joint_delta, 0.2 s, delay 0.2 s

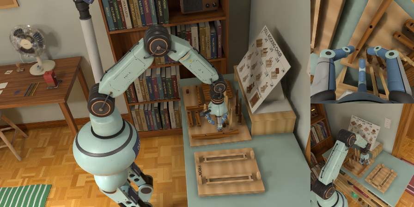R joints -6 40 100 0 37 -86, 511 54 102, -1 0 -100, -4 100 1, 34, tips 0 -30 145, 19 11 144, -19 11 144. Torso joints 320. Base. Camera 379 -1042 1165, -11 77 -63, 99 2 -15

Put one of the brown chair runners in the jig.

R500503502498493502517t500496501i510505503m490505503 B500500500
